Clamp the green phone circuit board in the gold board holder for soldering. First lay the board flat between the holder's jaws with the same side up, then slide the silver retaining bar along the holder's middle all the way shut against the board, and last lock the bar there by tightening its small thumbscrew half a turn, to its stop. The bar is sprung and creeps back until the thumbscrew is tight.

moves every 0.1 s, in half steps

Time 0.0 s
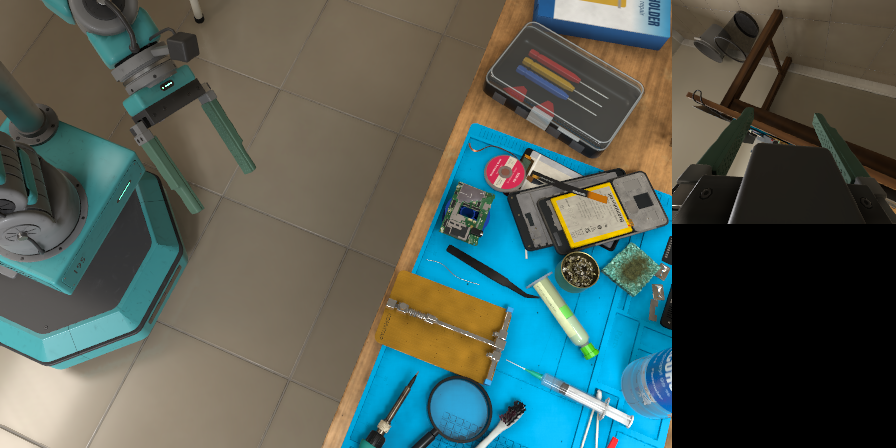C569 R468678328550555433561533572080e375620371

R499500498
R499496498
R499484498e500484500
R499468498e501466502
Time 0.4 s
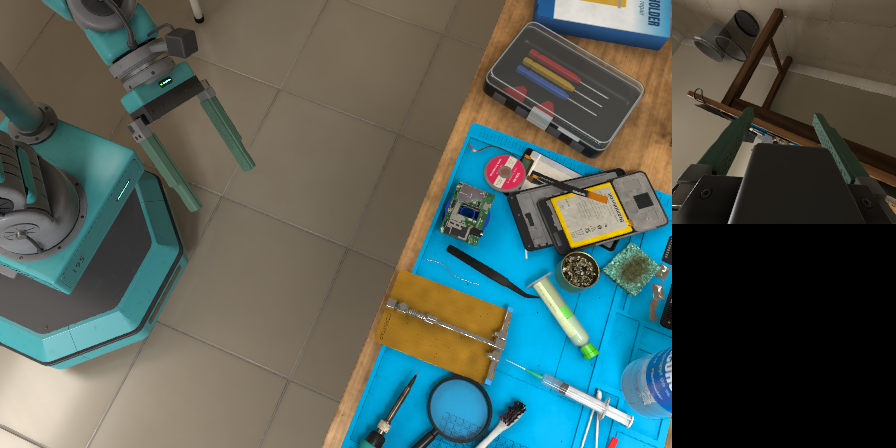C569 R468675328550555433561533572080e375619370

R499456498e501456502
R499448498e499454496
R500450500e499456496
R500458500e500460500
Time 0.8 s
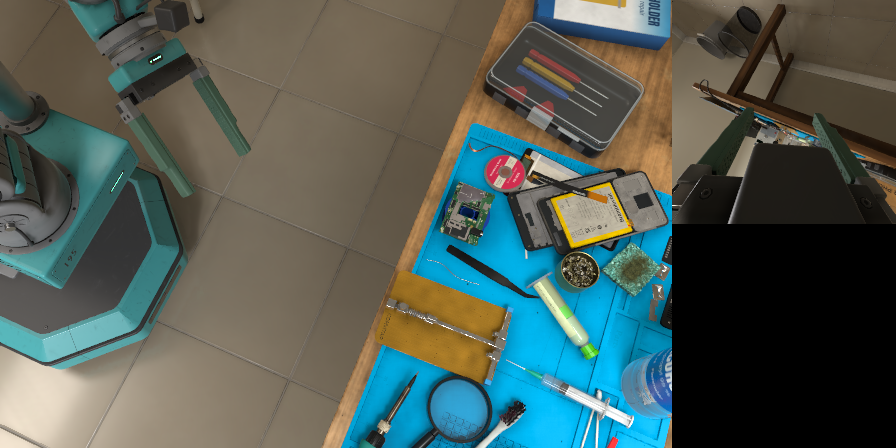C569 R468664328550555433561533572080e375609370

R501460498e501460502
R501458498e501458502
R499456498e500458500
R499458498e500460500
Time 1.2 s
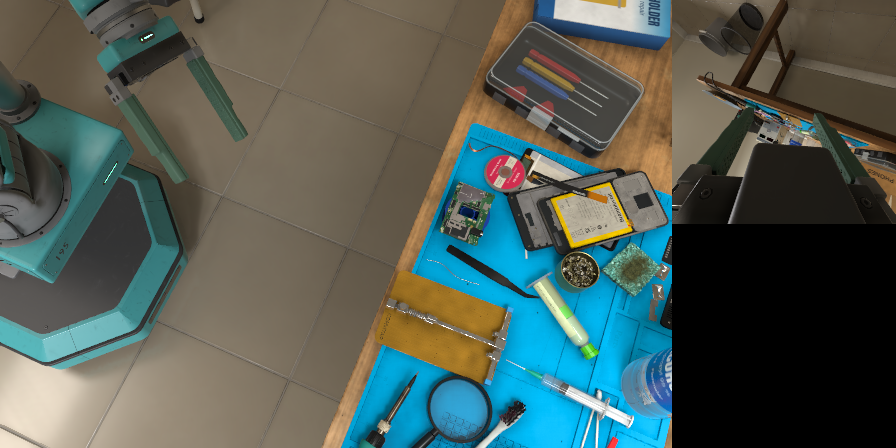C569 R468655328550555433561533572080e375600370

R499466498e501462504
R500480500e504470505
Re503486503
R499498498
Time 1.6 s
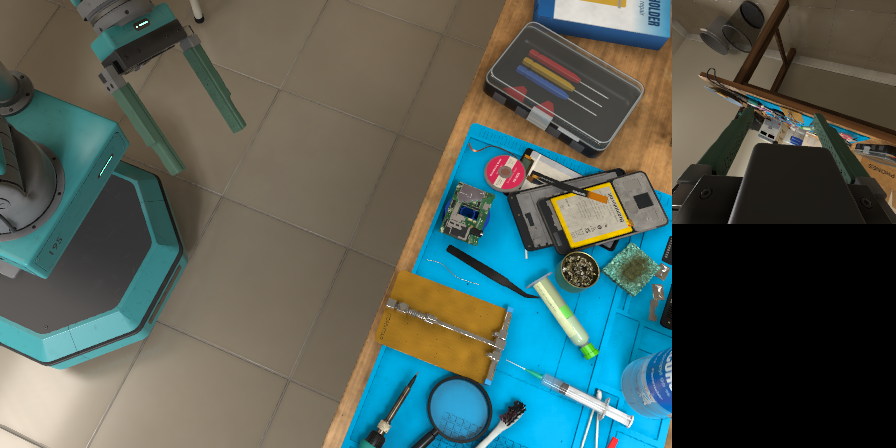C569 R468652328550555433561533572080e375594371

hold
hold
R499500498
R505498496503504497500
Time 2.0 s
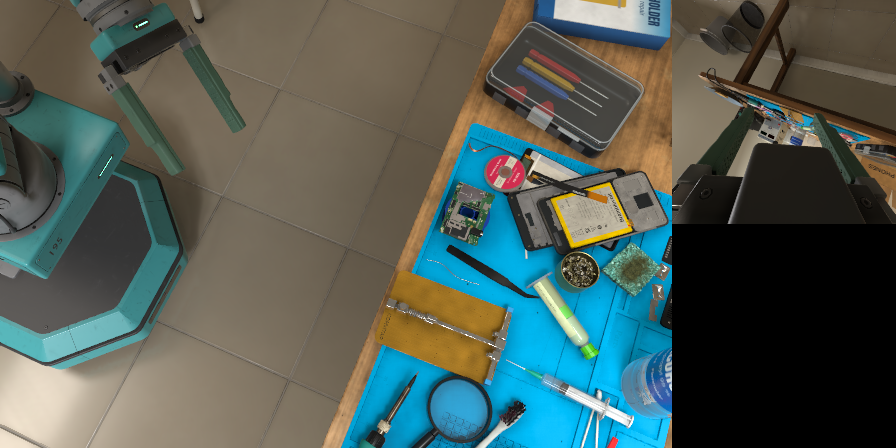C569 R468651328550555433561533572080e375594370

R517490493512512490500
R531484491520520483500
R545478488528528477500
R552476484533536471500
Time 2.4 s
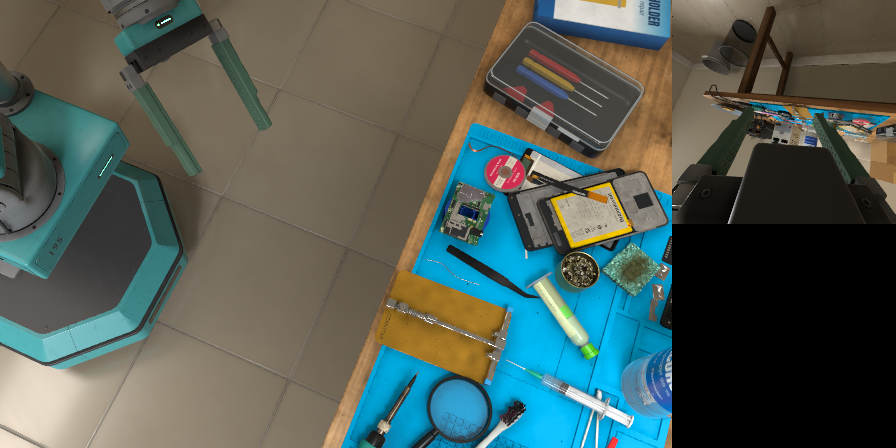C569 R476648326545561435577511563080e383591370

R556476485534538469500
R556478485534538469500
R554480486534540469500
R554482486534540469500
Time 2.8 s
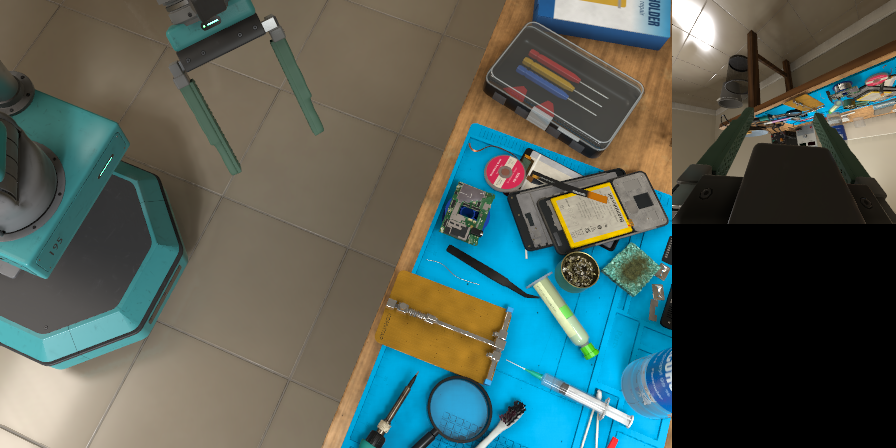C569 R488643323540569439591479536080e397588367

R554484486532540469500
R552486486533542471500
R551486489533542471500
R551490489531542472500
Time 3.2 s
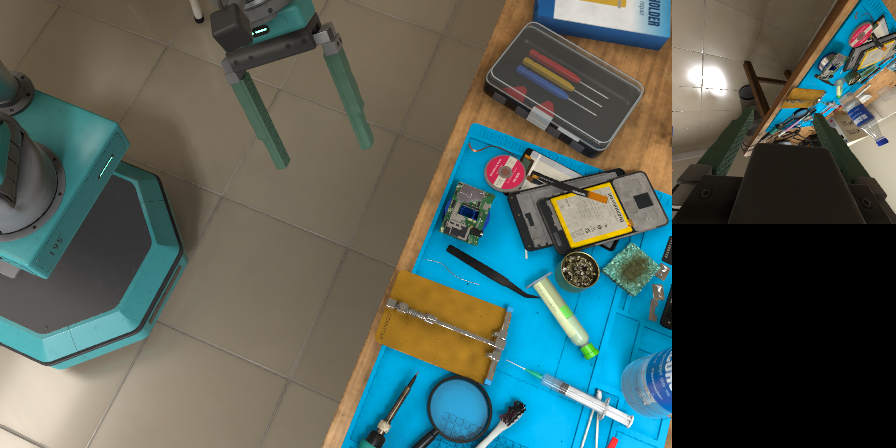C569 R500640321536576446590456497080e412588363

R548490487531542472500
R549494489534542473500
R545496490534544473500
R543500491532544474500
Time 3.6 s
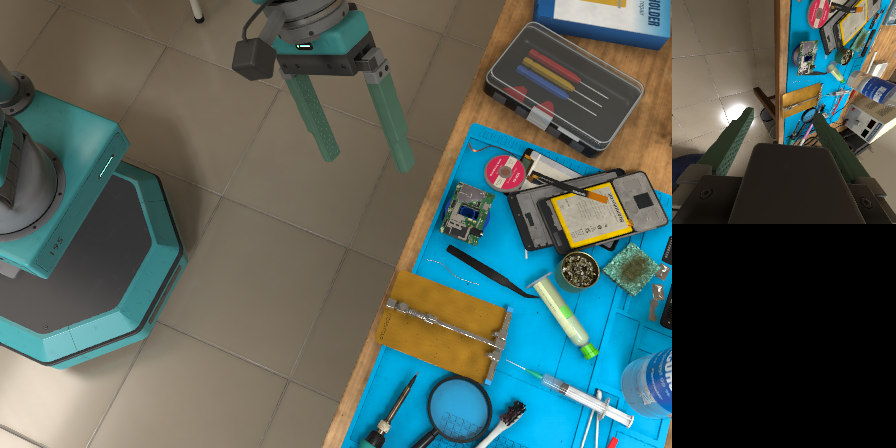C569 R510640319534582455572446456080e425589357

R543500491532544476500
R539504492533544477500
R539508492533546477500
R536508493533546477500
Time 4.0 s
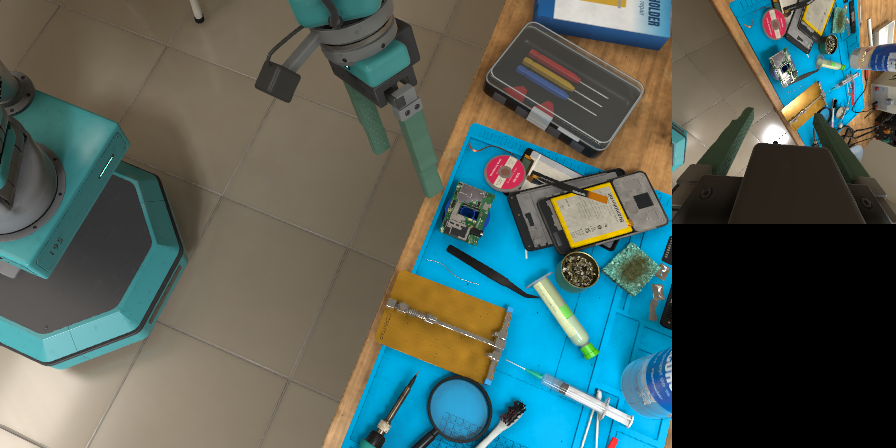C569 R519641317534587465542452423080e436593352

R534512494533546477500
R532514494532546480500
R527514494532546480500
R525522494534546481500
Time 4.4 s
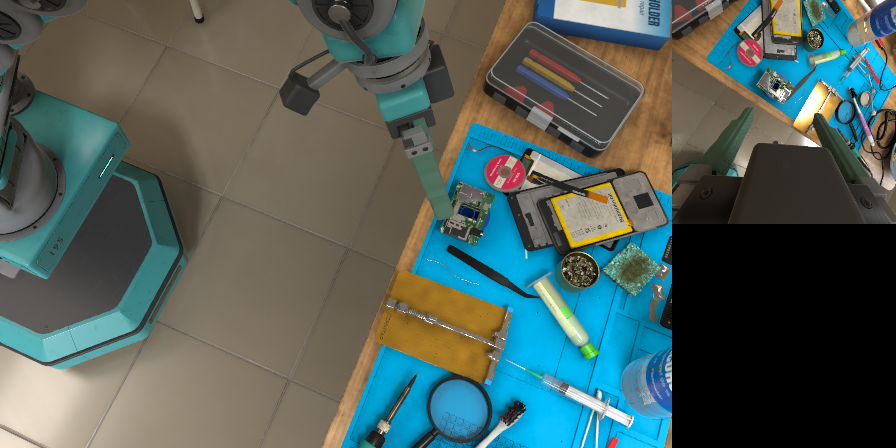C569 R526645316536590475504471404080e443596346

R522524497534544481500
R520524496530542482500
R512520498527536486500
R508516500522528489500
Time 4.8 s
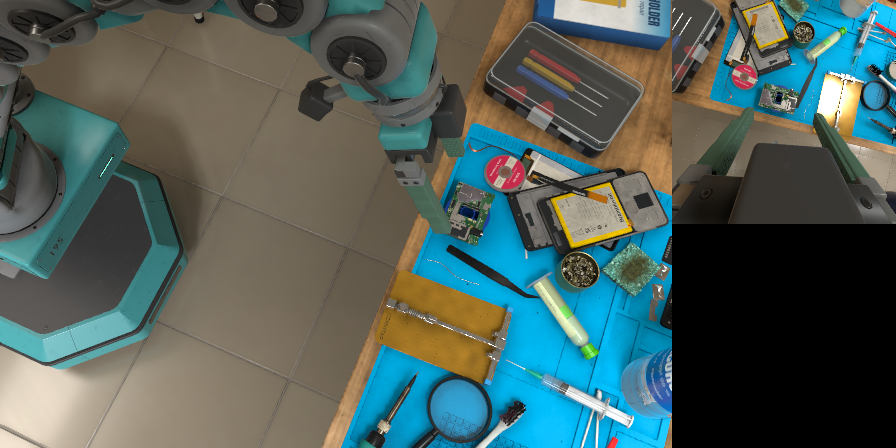C569 R531650316539590483473494404080e445599340

R504510499514518492500
R501508498509510495500
hold
R499498498500502500500
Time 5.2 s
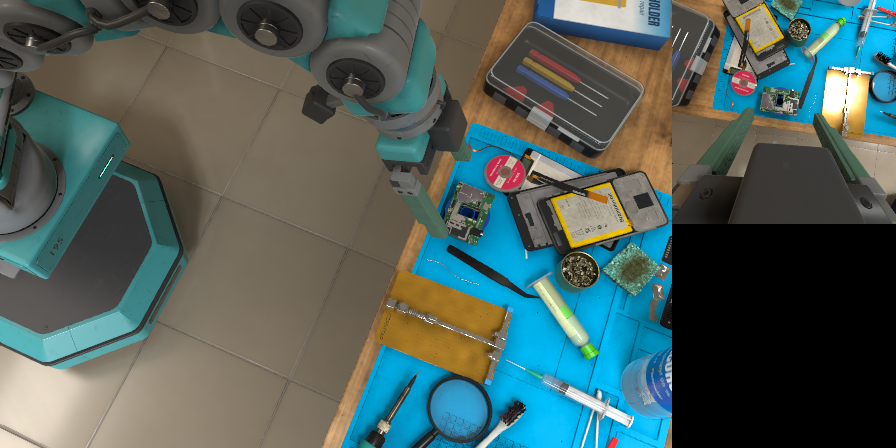C569 R531652316541590486466500406080e444599338

R498496501
hold
R498502501
R502514501500502500500
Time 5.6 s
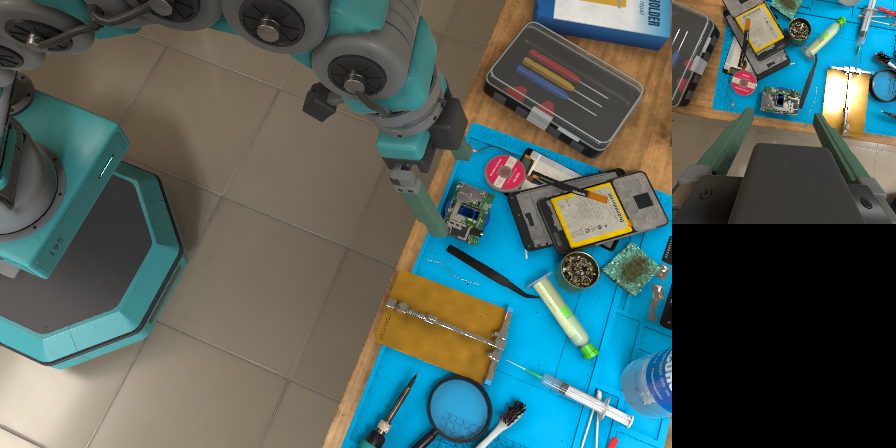C569 R531653316540590485466500406080e444599339

R507526502
R509534503499504498500
R509536501499506498500
R508532500502506499500
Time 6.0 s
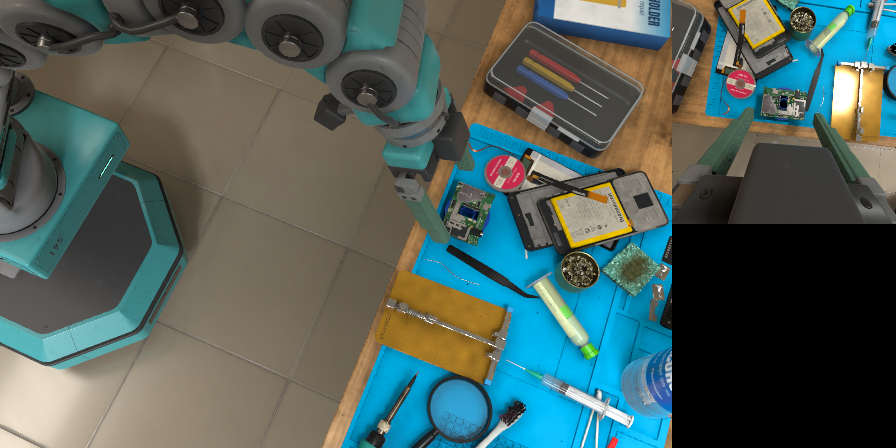C569 R534661317540590483462500407080e445601340

R510524497502504499500
R506516498500504500500
R502508499
R499502498
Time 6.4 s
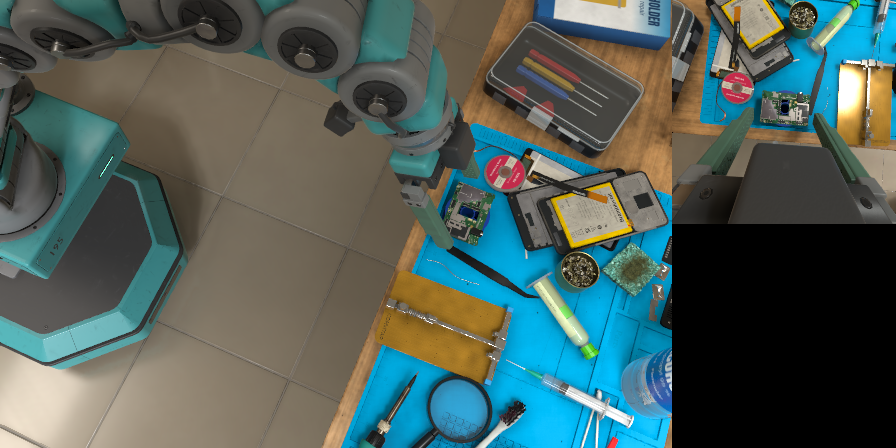C569 R536664316540590483460500408080e447603340

hold
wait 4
R496498499
R496496499
hold
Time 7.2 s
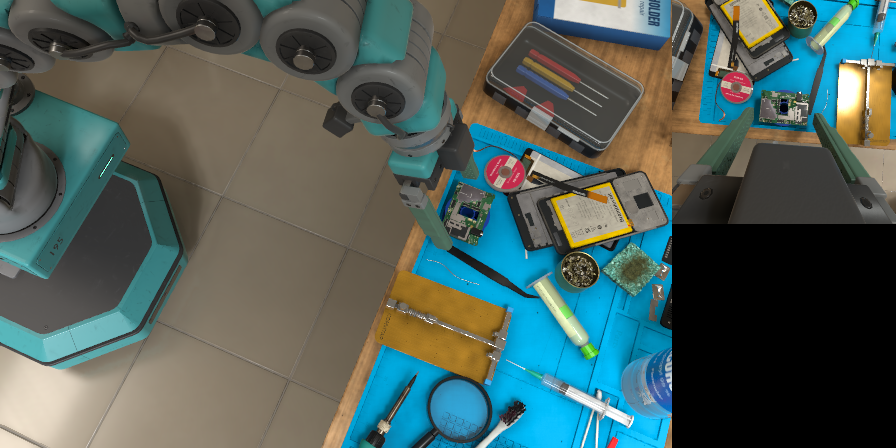C569 R535664316540590483460500408080e447603339

hold
R498500501500500500497
R500502500
hold
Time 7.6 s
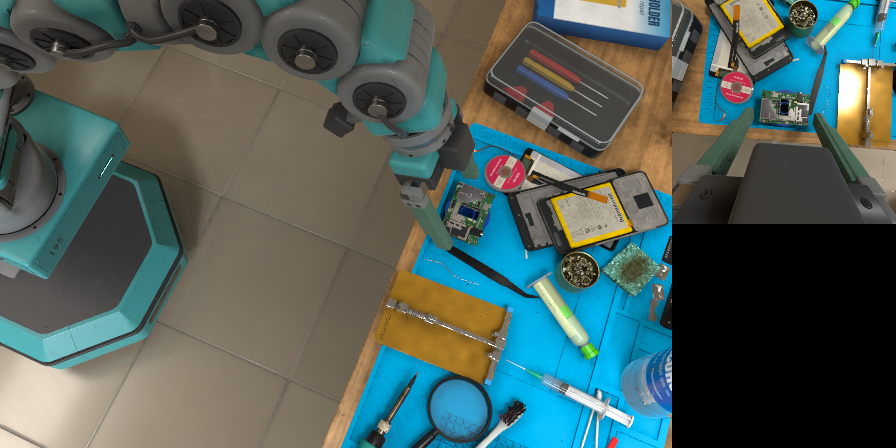C569 R535664316540590483460500408080e447603340

hold
hold
R498498499499500498497
hold
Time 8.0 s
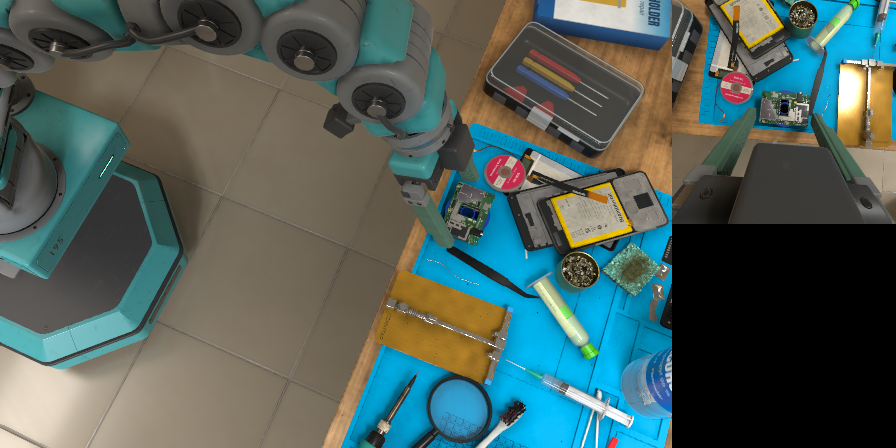C569 R535664316540590482460500408074e447603339

R498498499500500500497
hold
R498496499500500500497
R498490492
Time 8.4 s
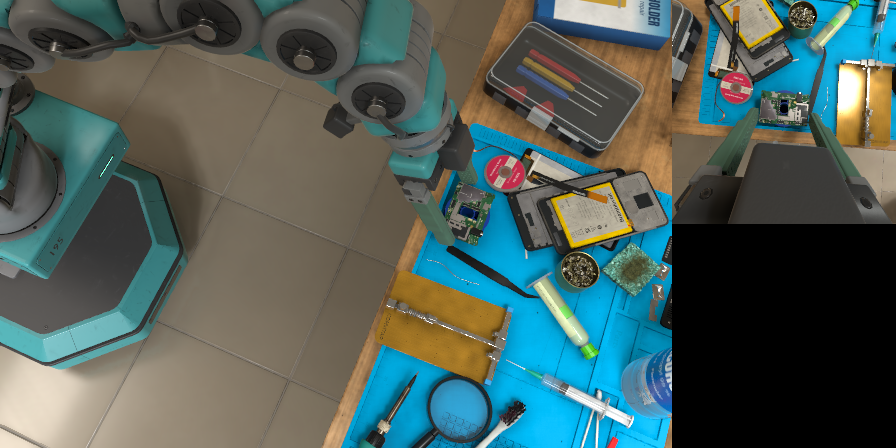C569 R535664316540590482460500408068e447603340

R497482482500500500497
R496480466499498498500
R494480447499498496497
R490486428
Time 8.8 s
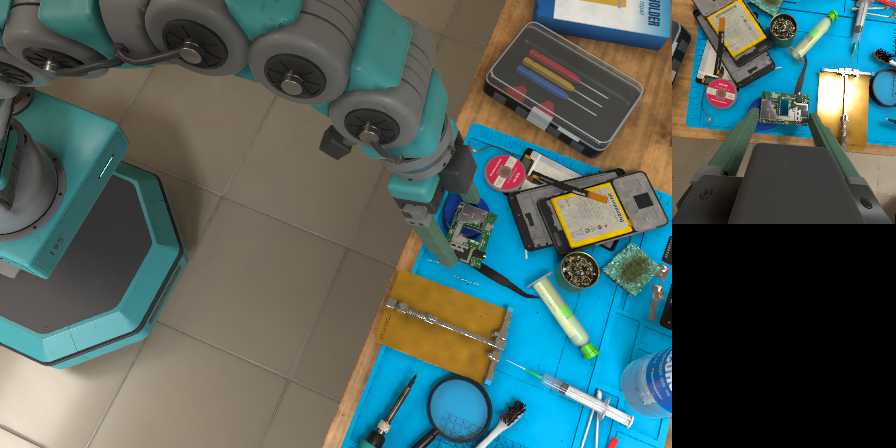C569 R535661307541589483461500408066e447603335

R489492417499500498500
R490500413
R491504415499498496500
R491510430
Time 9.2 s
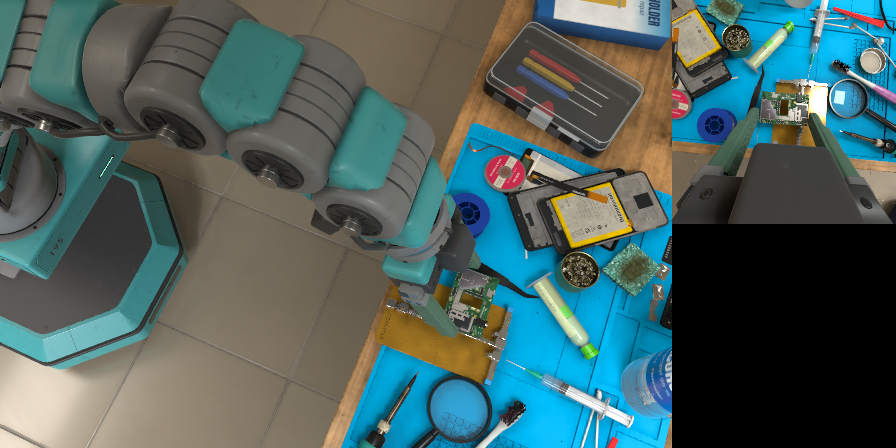C569 R533661288543589483462501407066e447606324

R492516448
R498518467498500499500
R501516483
R500508492499500498500
